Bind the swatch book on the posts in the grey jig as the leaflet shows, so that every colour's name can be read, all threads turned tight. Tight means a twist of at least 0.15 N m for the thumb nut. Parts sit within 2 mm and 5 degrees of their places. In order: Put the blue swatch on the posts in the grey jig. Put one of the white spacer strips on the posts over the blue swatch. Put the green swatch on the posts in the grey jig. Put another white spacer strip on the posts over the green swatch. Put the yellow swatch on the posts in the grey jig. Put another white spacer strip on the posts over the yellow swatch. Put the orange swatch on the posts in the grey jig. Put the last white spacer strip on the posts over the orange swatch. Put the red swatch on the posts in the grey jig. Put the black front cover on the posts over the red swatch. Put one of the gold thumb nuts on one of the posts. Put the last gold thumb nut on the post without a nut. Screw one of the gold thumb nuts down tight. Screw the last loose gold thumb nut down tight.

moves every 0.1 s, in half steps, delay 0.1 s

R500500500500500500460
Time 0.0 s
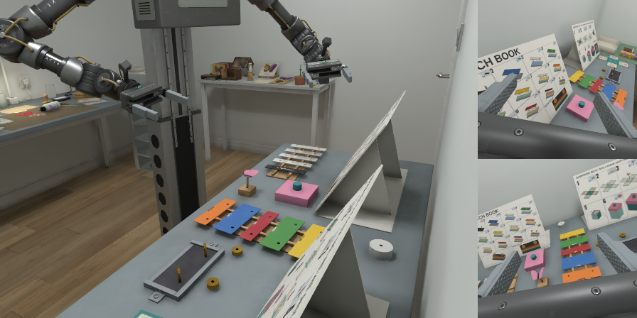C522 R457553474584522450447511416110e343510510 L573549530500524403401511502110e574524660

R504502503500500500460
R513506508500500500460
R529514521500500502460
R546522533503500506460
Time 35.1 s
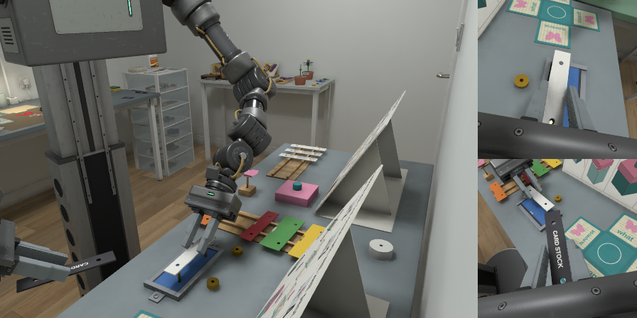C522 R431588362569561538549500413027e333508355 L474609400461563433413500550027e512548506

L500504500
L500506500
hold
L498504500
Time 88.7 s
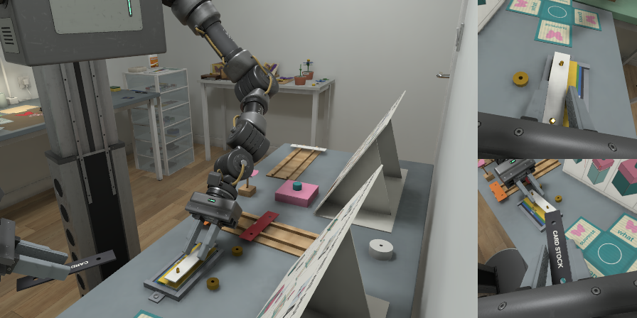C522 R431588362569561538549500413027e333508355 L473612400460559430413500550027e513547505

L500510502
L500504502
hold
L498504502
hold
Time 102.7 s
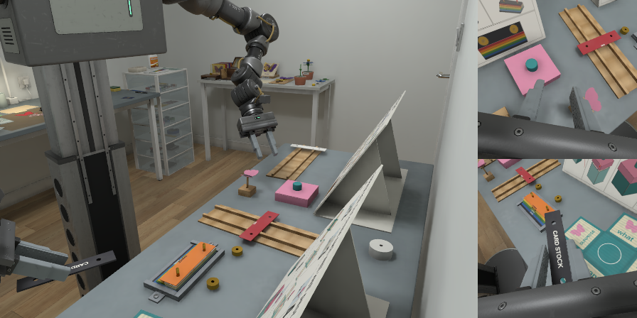C522 R431588362569561538549500413027e333508355 L522594493528571435406507467038e522511587

L551500601494472497500
L551500601494474497500
L550500599494474497500
L553502600494472499500
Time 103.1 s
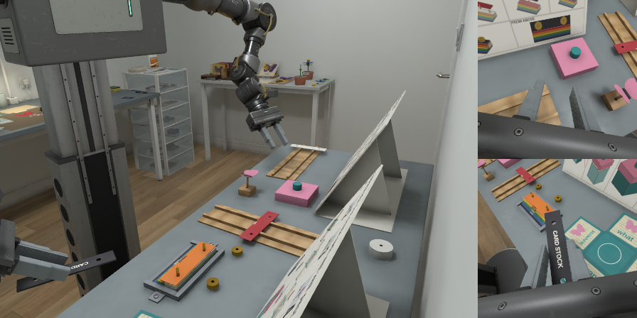C522 R431588362569561538549500413027e333508355 L534594517543567439416506447038e521499595

L551502603494472499500
L549500603494474497500
L549500603494474497500
L551502603496472499500
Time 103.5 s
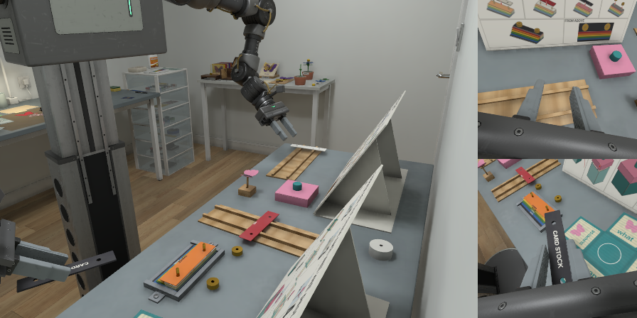C522 R431588362569561538549500413027e333508355 L544594537554564445426504433038e520494596

L551502601496472499500
L551504603494474497500
L549506603494474497500
L544516595496476499500
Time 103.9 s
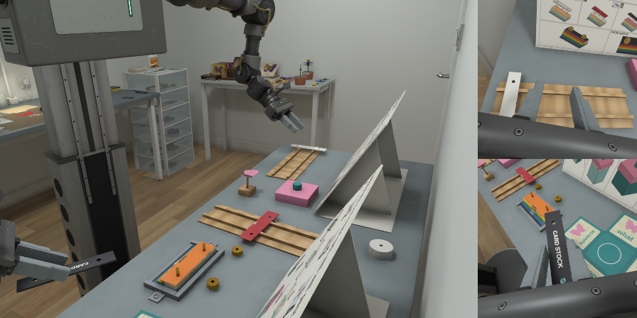C522 R431588362569561538549500413027e333508355 L557595561566560454442501418038e519493598

L538530582498482498500
L527542557498488498500
L514552531e481554496
L505550511500496500500
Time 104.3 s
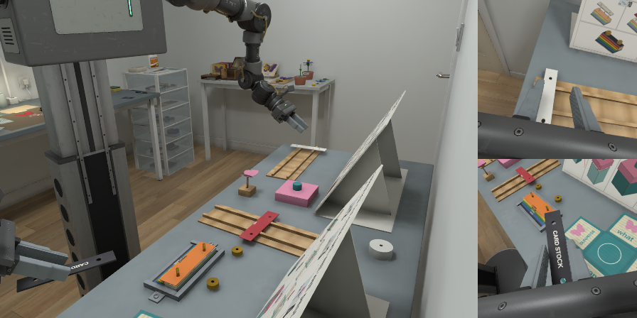C522 R431588362569561538549500413027e333508355 L563601573570559459450500414038e516498599

L502538504
L500522502
hold
hold
